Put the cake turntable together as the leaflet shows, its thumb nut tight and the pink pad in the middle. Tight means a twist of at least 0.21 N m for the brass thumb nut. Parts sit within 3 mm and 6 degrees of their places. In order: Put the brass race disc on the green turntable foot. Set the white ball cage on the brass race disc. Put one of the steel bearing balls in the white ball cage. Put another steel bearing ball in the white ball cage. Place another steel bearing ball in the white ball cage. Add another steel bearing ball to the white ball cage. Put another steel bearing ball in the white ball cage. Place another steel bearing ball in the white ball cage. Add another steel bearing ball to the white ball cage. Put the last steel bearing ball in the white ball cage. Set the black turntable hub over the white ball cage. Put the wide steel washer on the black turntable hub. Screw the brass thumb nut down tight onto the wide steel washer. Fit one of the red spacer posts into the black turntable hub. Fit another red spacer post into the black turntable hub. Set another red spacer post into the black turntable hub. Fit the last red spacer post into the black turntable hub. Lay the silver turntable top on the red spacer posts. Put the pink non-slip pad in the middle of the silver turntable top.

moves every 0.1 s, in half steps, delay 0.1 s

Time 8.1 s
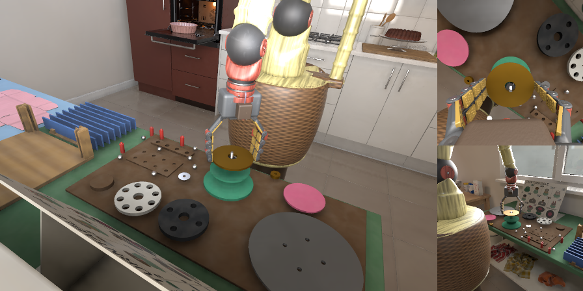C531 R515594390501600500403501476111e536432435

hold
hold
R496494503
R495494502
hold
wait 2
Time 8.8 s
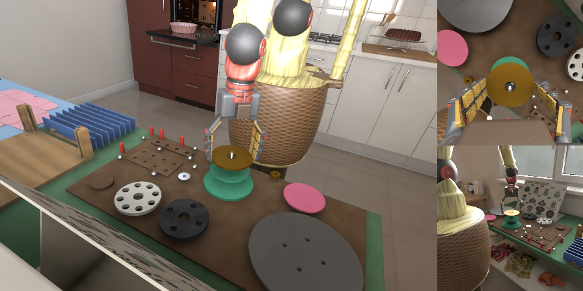C531 R514594389501600500403501476111e536432435

R498494508
R497494510
R497492510499500502500
hold
hold
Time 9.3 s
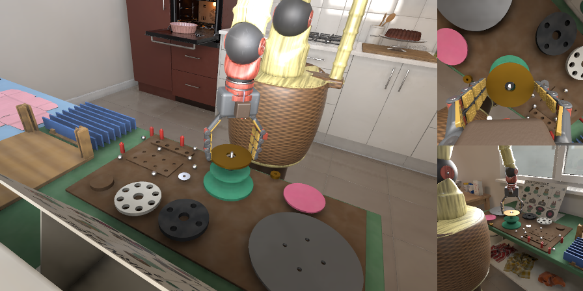C531 R514593391500600500403500476111e536431436

hold
hold
R501496503
R503500504
R503510504
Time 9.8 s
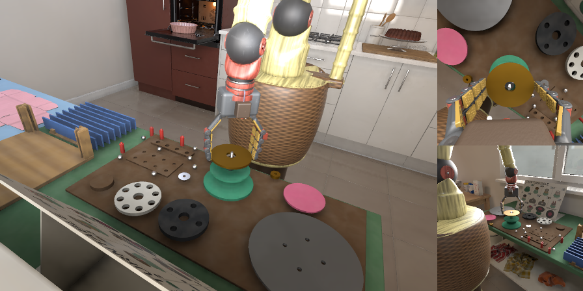C531 R514594391500600500403500476111e536432436

R501520503
R499524502
R499524502
R499522502
R499518502
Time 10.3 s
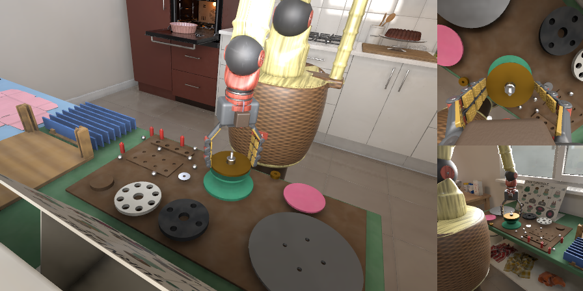C531 R514601391500600500403500476111e534436432

R499510502
R499504502
hold
hold
R499498502500500500513
hold
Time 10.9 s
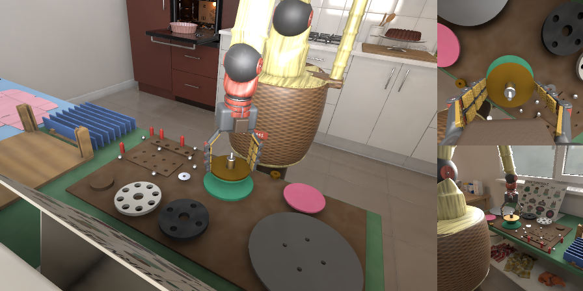C531 R514603391500600500403500476111e533438430

hold
hold
hold
hold
hold
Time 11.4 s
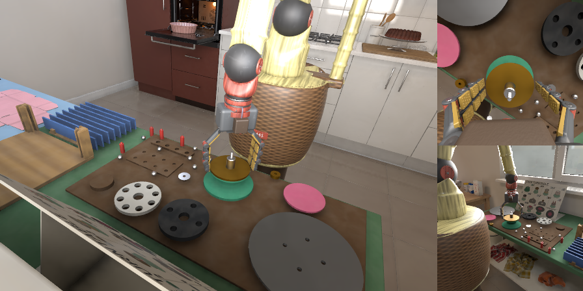C531 R514603391500600500403501476123e533438430

hold
hold
hold
R498482504
R493464501
R473436492
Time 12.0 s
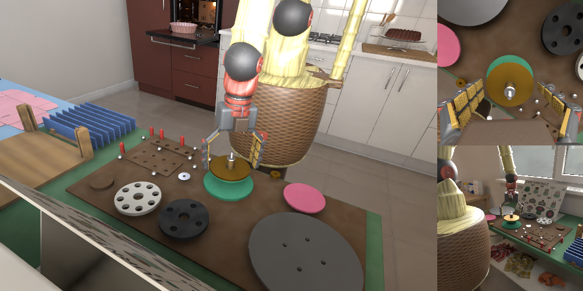C531 R514600390500600500403500476124e534436432

R448424483
R412434469500498500500
R388460460500496500500
R374490452500496500500
R372510451502496501500
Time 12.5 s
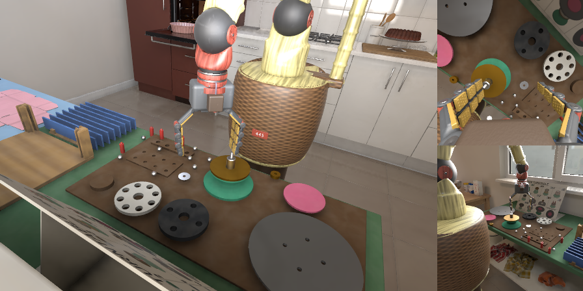C531 R492588382501600500403501474124e526434435

R374530455502496501500
R381542456
R397554463499498502500
R414558470498498504500
R437558477498498504500
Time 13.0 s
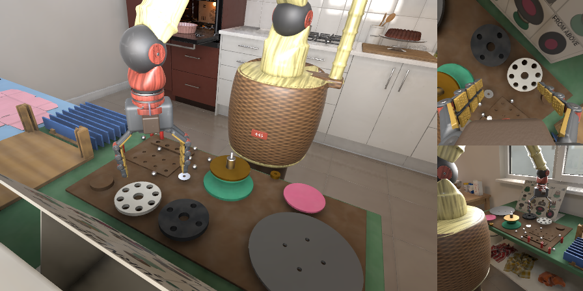C531 R464600371502600501404502472124e508452425

R458550484498498504500
R477542492
R488536496
R496524498
R498514499
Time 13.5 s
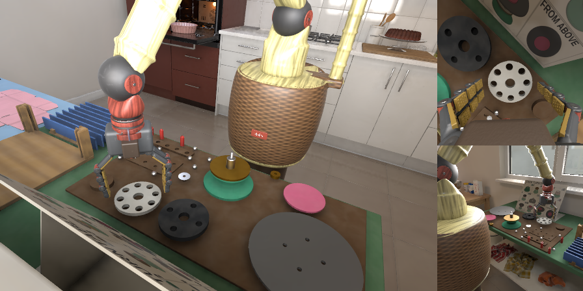C531 R457611368501600501404501471124e502462421

hold
hold
hold
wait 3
R504496500
hold
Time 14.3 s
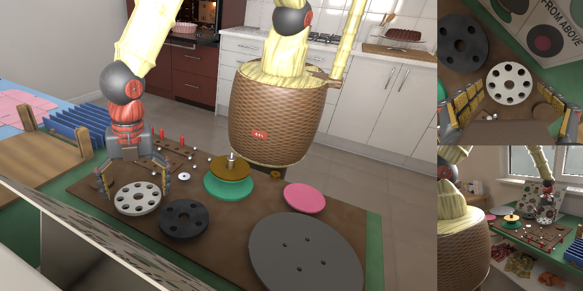C531 R457612368501600500404501471124e502462420

hold
hold
R504500502500500500508
R504504502
R504508502
R502508501
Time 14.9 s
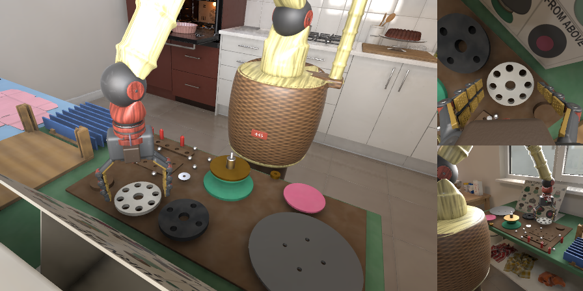C531 R457613368501600500404501471125e502463420

R502504501
hold
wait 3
R502496501500500500468
hold
hold
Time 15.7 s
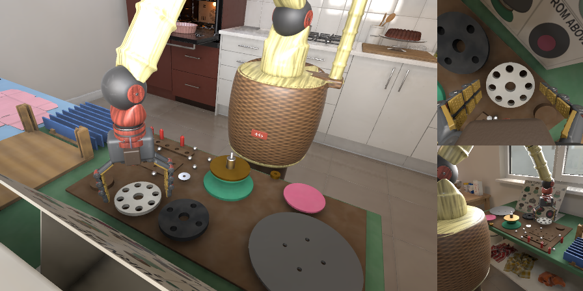C531 R457614368501600500404501471132e502464420

hold
hold
hold
hold
hold
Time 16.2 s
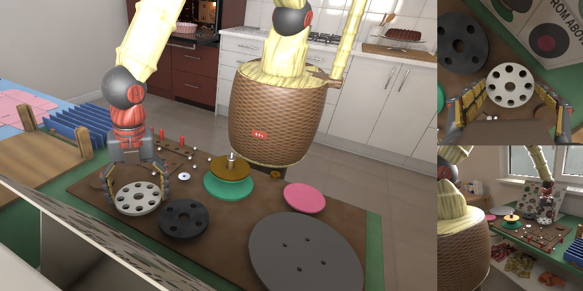C531 R457614368501600500404501471111e502464420

hold
hold
R507486504
R518472510
R539450516
R564438525
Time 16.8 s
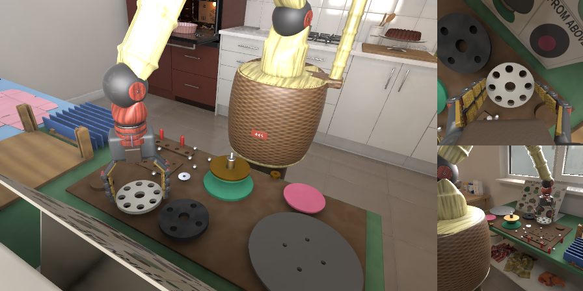C531 R459611369501600500404501471110e505458422

R587428533
R600428538
R605430541
R609436543
R610442544
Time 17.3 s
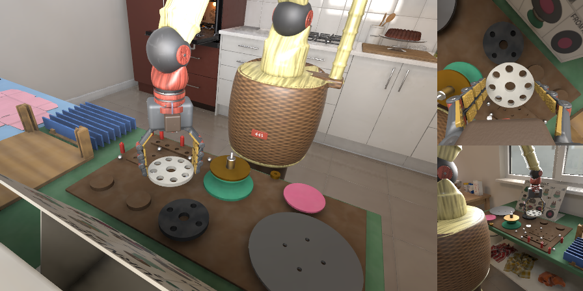C531 R482594378500600500404499471110e522439432

R611450547
R606462544
R594474537
R572492530
R552506521
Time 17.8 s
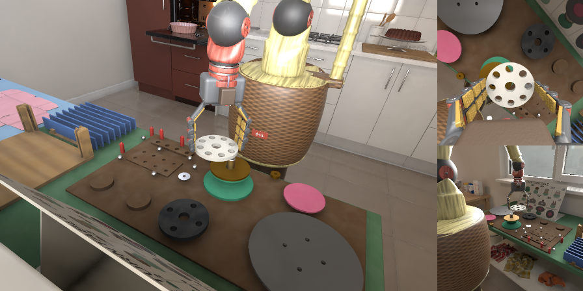C531 R508584388499600500404500471110e537428441

R534518514
R522524510
R511528508
R504528505
R501520503
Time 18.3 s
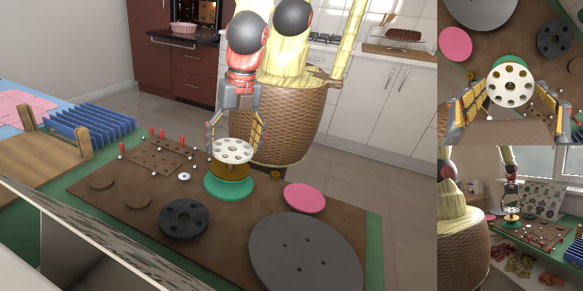C531 R515590391500600501404501471110e537430438

R499512502
hold
hold
hold
hold
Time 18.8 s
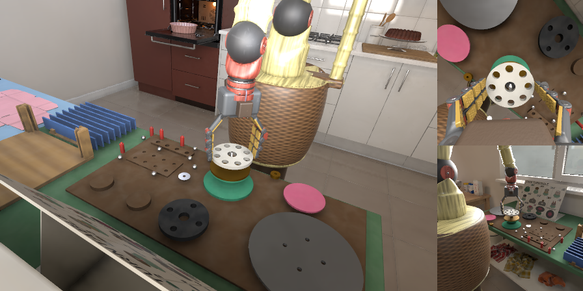C531 R515593391500600501404501471110e537432437

hold
R498498504
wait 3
R498498504500498500500
R498502504
R498514504
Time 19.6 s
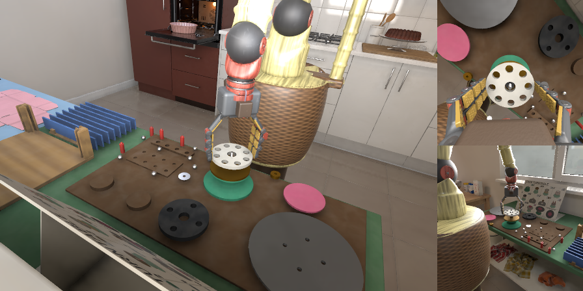C531 R514593391500600501405501470110e536432436

R501526503
R501532503
R499528502
R499518502
R499510502
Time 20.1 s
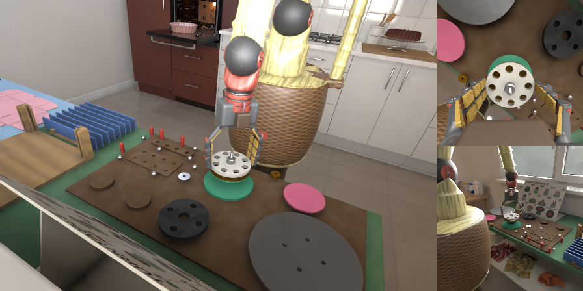C531 R514601391501600501405501470110e534437432

R499504502
hold
hold
R501500503500500500513
hold
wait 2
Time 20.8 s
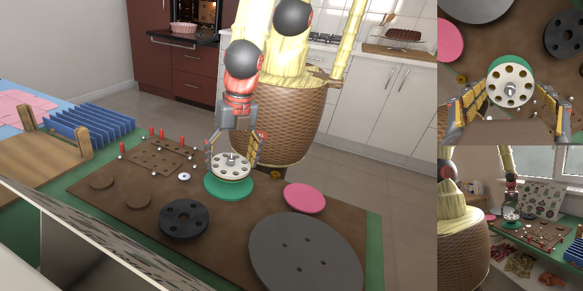C531 R514601391500600501405501470111e534437431

hold
hold
hold
hold
R498492504
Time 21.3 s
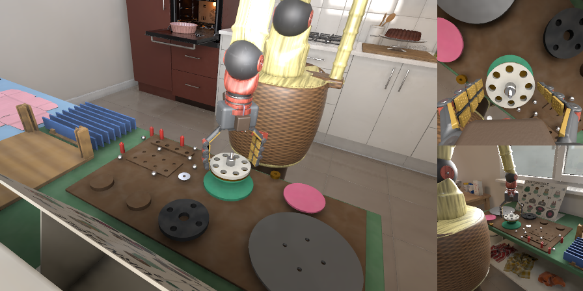C531 R515602391500600501405501470124e534437431

R499482502
R499462502
R499440502
R498442504
R500466504
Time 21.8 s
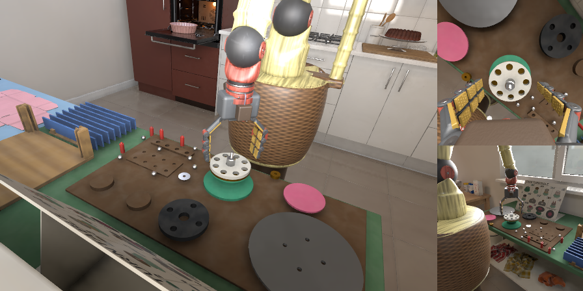C531 R514592391500600500405500470124e537431437

R501492503500500500500
hold
hold
R495486509500502500460
R491478520500502500460
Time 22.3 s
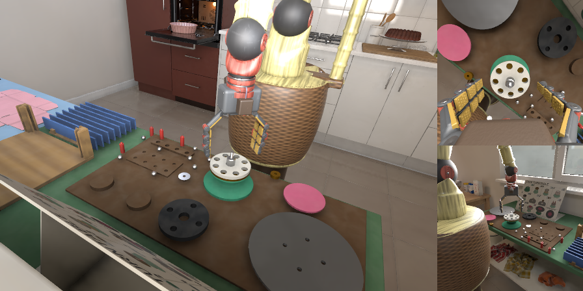C531 R514590391500600500404500471124e537430438

R475480546500506500460
R462494570500510500500
R453516583500514500460
R453536586500514500460
R461550572500510500460e451526494
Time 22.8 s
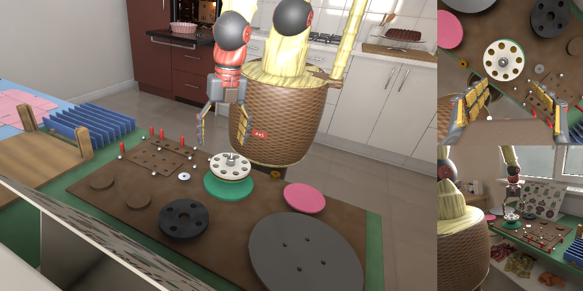C531 R505592407501600500402501479095e532429446

R471552553500506500460e454532484
R483552536502506501460e460536476
R489552524502504501460e464538474
R494542515501502503460
R498530508499500502467
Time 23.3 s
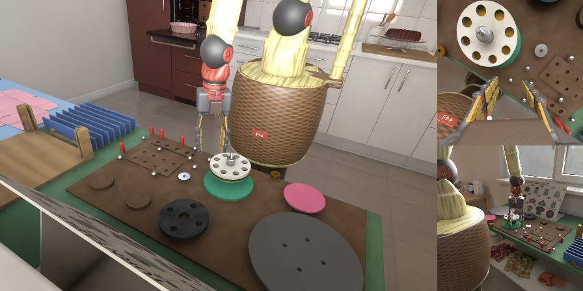C531 R500606416501600500401501483050e522437442

R500518504
R501510503
hold
hold
hold
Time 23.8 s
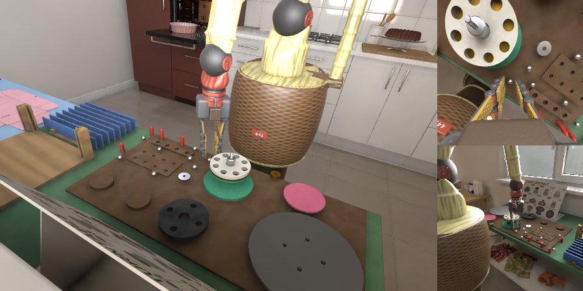C531 R500609416501600500401501483026e520439440

hold
hold
hold
R502498501
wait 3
R499500502
R500506500
R500514500
R502520501
R501518503
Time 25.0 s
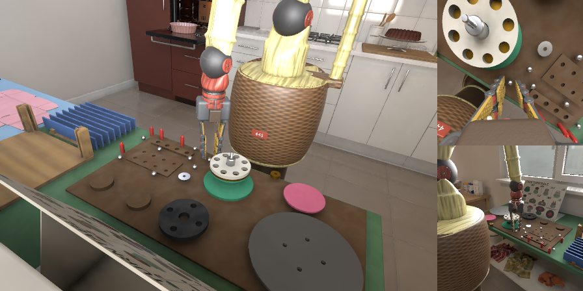C531 R500612416501600500401501483026e519441439

R501512503
R499502502500502500500
hold
hold
hold
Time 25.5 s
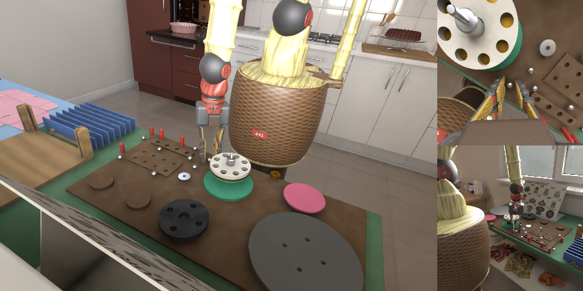C531 R500613416501600500401501484026e518443438

R502498501500498500486
hold
R502498501500500500500
hold
hold
hold
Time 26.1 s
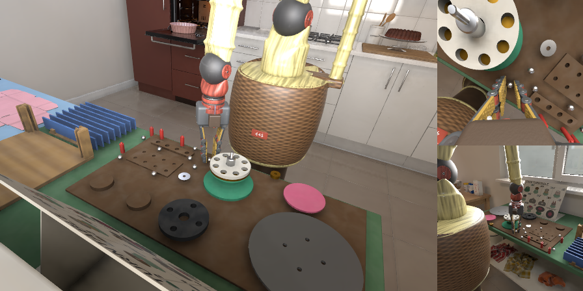C531 R500614416501600500401501484015e518443437

hold
hold
R501480503
R502460501
R505426496500502500500
R513404489500506500500
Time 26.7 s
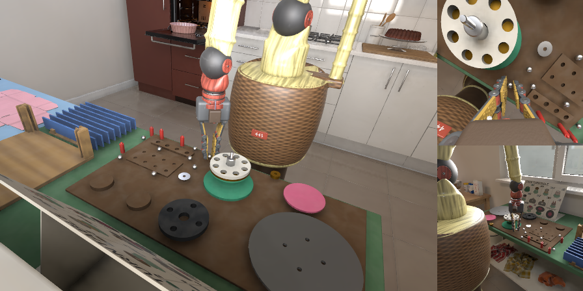C531 R501607416501600500401501484014e522437441

R527402462500514500500
R542422443500520500500
R542458439501522498500
R534488450501518498500
R524510468501512498500
